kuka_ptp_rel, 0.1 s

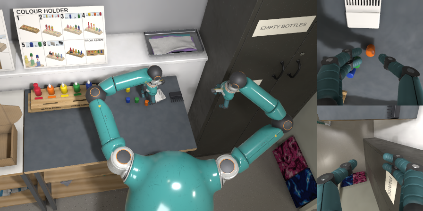R joints 140 85 -58 113 114 -107 53, 451 -220 222, 25 6 -97, 94 22 25, 53, tips 0 -36 145, 12 34 147, -12 34 147. L joints 129 60 -73 99 -80 100 -81, 531 126 55, 3 7 -100, -86 -50 -6, 34, tips 0 26 145, 12 -25 147, -12 -25 146. Torso joints 271. Base. Camera -494 200 1526, 56 -8 -83, 3 -99 11

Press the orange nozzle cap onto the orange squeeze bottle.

R: GRIP(53.3)
L: PTP_REL {A1 -0.31, A2 -0.03, A3 -0.09, A4 0.19, A5 -0.25, A6 -0.29, A7 0.10}
L: GRIP(28.3)
L: SET_index({index_x 0.0, index_y 1.0, index_z 0.0})
L: SET_middle({middle_x 0.0, middle_y 1.8, middle_z 0.0})
